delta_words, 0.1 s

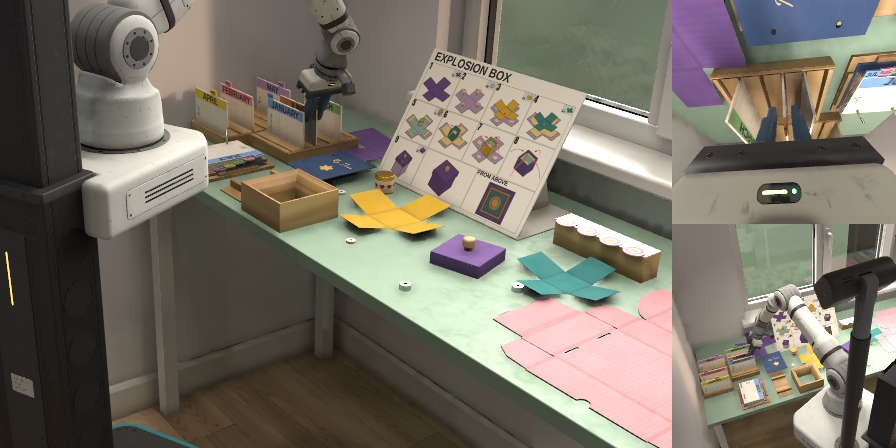R -35 644 2096, -25 91 34, -80 0 -60, 20. Base. Camera 713, 1 40 92, 100 -3 0

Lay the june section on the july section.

R right 0 tipaway 0 close 18 B500500500
